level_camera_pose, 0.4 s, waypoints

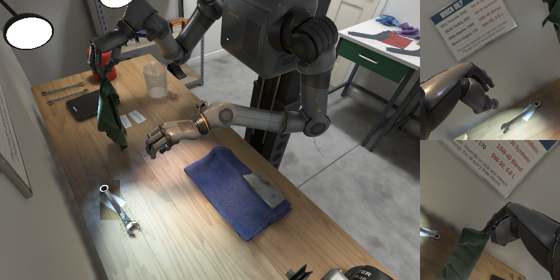R -320 457 735, -26 95 -18, -77 -32 -56, 0, tips 17 50 120, 24 56 125, 6 58 125, -13 51 121. L -140 581 528, -60 78 -19, 66 62 42, 30, tips 17 -24 124, 26 -70 125, 6 -70 124, -15 -70 121. Base. Camera 829, 2 71 70, 100 -3 0
R420614434474595482423468444000t500500500i500500500m500500500r500500500 L465645382440578481566562542030t500500500i500500500m500500500r500500500 B500500500

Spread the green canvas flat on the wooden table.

R426607433473594481423467446000t505523486i498481491m500488494r500499500
